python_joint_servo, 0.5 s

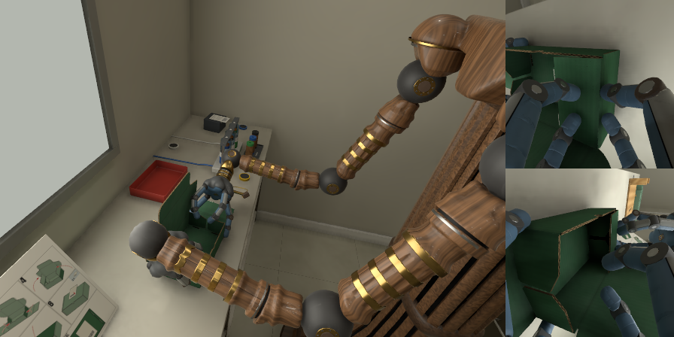R joints 10 14 -4 81 65 -89 -41, 685 -56 99, 14 89 -43, 73 20 66, 122, tips 0 -107 177, 35 0 173, 0 35 173, -109 15 176. L joints 26 30 -35 81 47 -102 -36, 708 132 97, -7 -48 -87, -61 71 -35, 44, tips 0 33 179, 31 0 179, 1 -31 179, -34 4 180. Torso joints 530. Base. Camera 501 673 846, 4 -83 -56, -98 -13 12
right.servo_j([0.177, 0.247, -0.074, 1.421, 1.143, -1.561, -0.709])
right.gripper.move(0.122)
right.move_thumb(0.000, -0.107, 0.177)
right.move_index(0.035, 0.000, 0.173)
right.move_middle(0.000, 0.035, 0.173)
right.move_ring(-0.109, 0.015, 0.176)
left.servo_j([0.448, 0.523, -0.612, 1.406, 0.823, -1.779, -0.628])
left.gripper.move(0.044)
left.move_thumb(0.000, 0.033, 0.179)
left.move_index(0.031, 0.000, 0.179)
left.move_middle(0.001, -0.031, 0.179)
left.move_ring(-0.034, 0.004, 0.180)
torso.move(0.530)
base.move(0.000, 0.000, 0.000)

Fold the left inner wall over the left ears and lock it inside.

right.servo_j([0.171, 0.246, -0.074, 1.412, 1.165, -1.550, -0.726])
right.gripper.move(0.139)
right.move_thumb(0.000, -0.093, 0.180)
right.move_index(0.068, 0.000, 0.179)
right.move_middle(0.000, 0.067, 0.179)
right.move_ring(-0.095, -0.002, 0.180)
left.servo_j([0.443, 0.521, -0.612, 1.399, 0.833, -1.773, -0.632])
left.gripper.move(0.042)
left.move_thumb(0.000, 0.030, 0.178)
left.move_middle(0.000, -0.032, 0.179)
left.move_ring(-0.027, -0.005, 0.177)
